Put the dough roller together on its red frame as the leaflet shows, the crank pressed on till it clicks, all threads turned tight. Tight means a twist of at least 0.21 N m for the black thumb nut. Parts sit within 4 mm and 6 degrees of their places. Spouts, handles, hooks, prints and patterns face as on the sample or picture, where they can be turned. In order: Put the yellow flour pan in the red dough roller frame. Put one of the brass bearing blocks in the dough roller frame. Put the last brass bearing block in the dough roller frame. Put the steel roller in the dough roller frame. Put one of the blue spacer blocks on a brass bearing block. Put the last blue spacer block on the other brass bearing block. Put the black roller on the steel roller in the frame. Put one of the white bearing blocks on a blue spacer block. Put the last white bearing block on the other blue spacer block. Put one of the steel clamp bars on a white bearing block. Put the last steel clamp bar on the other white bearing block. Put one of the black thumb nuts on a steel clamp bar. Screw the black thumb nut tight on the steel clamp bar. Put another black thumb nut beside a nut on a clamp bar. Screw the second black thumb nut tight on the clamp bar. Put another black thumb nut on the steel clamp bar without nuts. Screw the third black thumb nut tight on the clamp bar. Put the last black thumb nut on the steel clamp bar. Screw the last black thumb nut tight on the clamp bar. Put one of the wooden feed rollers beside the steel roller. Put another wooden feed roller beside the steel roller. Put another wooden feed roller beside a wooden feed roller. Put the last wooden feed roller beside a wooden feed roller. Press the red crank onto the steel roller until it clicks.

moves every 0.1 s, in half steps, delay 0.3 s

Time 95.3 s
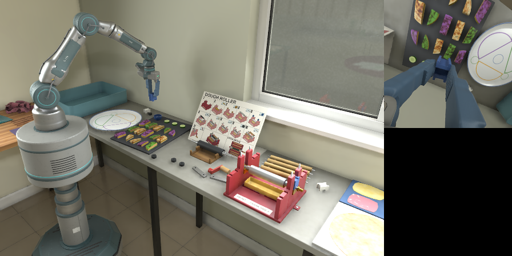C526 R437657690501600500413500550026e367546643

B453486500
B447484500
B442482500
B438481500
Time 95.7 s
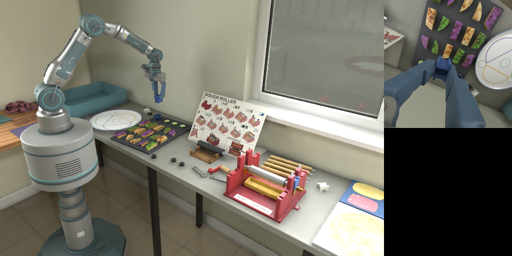C526 R447657682500600500413500550026e377546635

B436480500
B436480500
B438481500
B442482500
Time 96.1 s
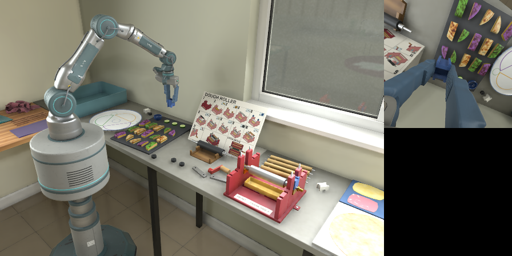C526 R469657663500600500413500550026e397546618

B447484500
B454486500
B461488500
B470491500
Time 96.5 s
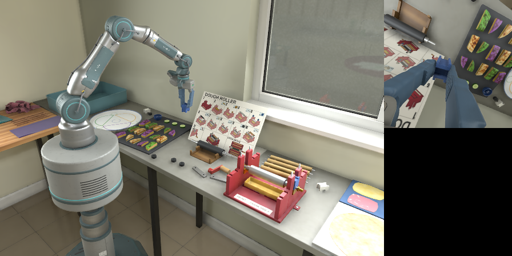C526 R490657645500600501413500550026e418546600

B480494500
B491497500
hold
hold
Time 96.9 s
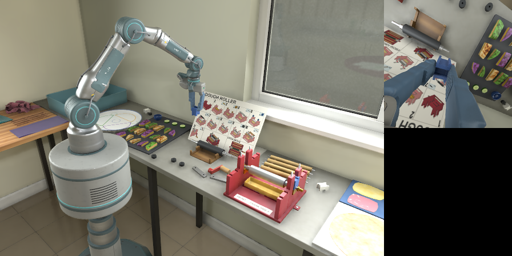C526 R503657634500600501413500550026e432546588

hold
hold
R505496488
R511494475
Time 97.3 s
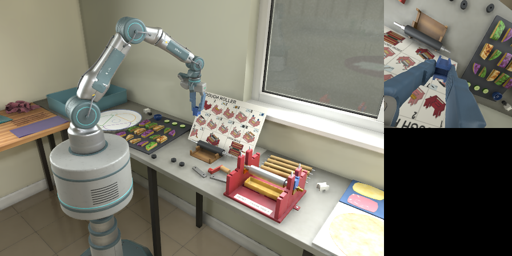C526 R503657634500600500413500550026e434546587

R523492455500502500500
R533492437500504500500
R545490421500506500500
R550488412500506500500
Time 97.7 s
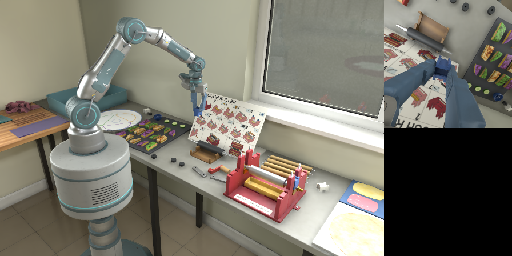C526 R506657630500600501413500550026e434546585

R552488408
R552488406499504498500
R552488406499506498500
R552488407499506498500
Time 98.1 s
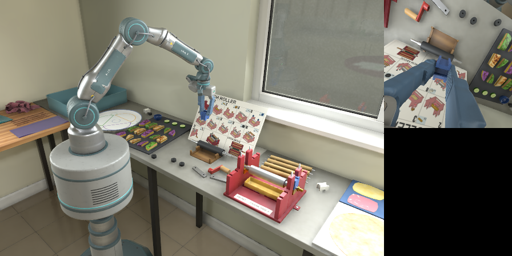C526 R516655613500600501415499553026e438546578

R554488407499506498500
R553488407
R551488409498504501500
R551490409498506501500
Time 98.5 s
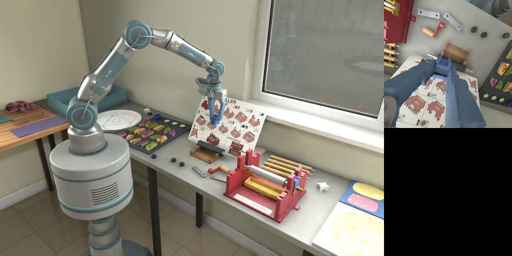C526 R528653593500600501417500556026e443547570

R551492410499506498500
R551494408499506498500
R550498410499506498500
R550506411499506498500
